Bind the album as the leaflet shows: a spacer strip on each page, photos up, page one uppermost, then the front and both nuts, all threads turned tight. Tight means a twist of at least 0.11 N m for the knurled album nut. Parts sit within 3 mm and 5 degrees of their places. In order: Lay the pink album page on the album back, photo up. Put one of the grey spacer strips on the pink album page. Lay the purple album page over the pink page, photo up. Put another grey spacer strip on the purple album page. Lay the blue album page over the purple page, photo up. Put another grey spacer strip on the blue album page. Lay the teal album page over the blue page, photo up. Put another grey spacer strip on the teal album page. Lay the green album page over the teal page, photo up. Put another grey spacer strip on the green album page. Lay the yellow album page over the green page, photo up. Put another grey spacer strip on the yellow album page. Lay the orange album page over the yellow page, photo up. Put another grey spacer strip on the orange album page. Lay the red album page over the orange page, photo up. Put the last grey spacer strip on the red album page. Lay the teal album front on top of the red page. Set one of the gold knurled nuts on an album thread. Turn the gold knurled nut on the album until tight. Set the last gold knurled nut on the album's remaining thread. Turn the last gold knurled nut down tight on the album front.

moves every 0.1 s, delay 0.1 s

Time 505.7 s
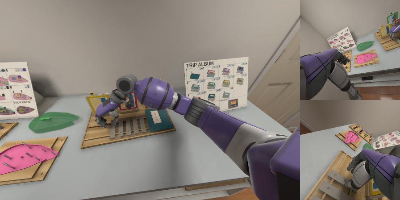C539 R451598327497600499403497477026t514527624i521567625m504567625r488568621e544568316 L393522223500600500549500413096t515512623i521394624m504394625r487393622e414513139 E471539

R503519501
R501515500
R499509500
R497505500t501502500i500498500m500497500r500498500
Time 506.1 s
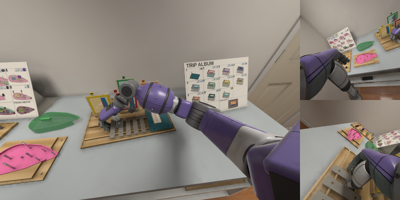C539 R453605327497600499403497476026t514527624i521567625m504567625r488568621e546571315 L393522223500600500549500413096t515512623i521394624m504394625r487393622e414513139 E471539

Rt501504500i500496500m500495500r500495500
R499501499i500496500m500495500
Rt500503500i500495500m500495500r500495500
Rt500499500i500499500m500499500r500494500
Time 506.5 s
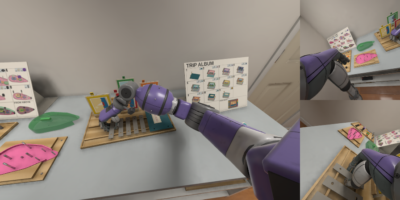C539 R452607327497600499403497476020t515529624i521564625m504563626r488564621e545571314 L393522223500600500549500413096t515512623i521394624m504394625r487393622e414513139 E471539

Rt500504499i500498499m501499499
Rt501508498i500498499
Rm500498499r500499500
Ri500497499
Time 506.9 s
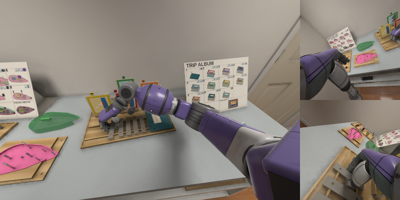C539 R452607327497600499403497476019t515529624i521563625m504562625r487560622e545571314 L393522223500600500549500413096t515512623i521394624m504394625r487393622e414513139 E471539

Ri500496499m500497499
Rt499506498r500498499
R500498500
R500488501
R503476501
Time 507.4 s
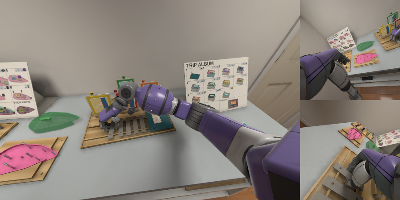C539 R452607327497600499403497476018t516529624i521563625m504562625r487559622e545571314 L393522223500600500549500413096t515512623i521394624m504394625r487393622e414513139 E471539

R518470499
R535470497500499500500e533486505
R551481495e549488499
R562490494
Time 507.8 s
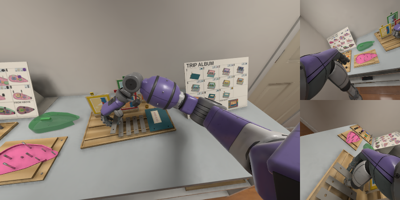C539 R459595327497600500403497476018t516529624i521563625m504562625r487559621e552567316 L393522223500600500549500413096t515512623i521394624m504394625r487393622e414513139 E471539

R567496494
R569497494
R567497493
R567497493
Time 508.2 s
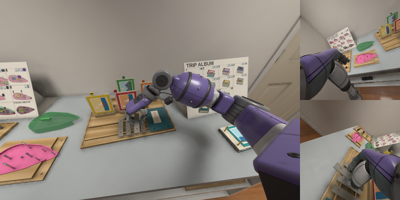C539 R487592324496600500403497476018t516529624i521563625m504562625r487559621e579561310 L393522223500600500549500413096t515512623i521394624m504394625r487393622e414513139 E471539

R568497494499499500500
R567497494
R569496494
R567496494e526419460
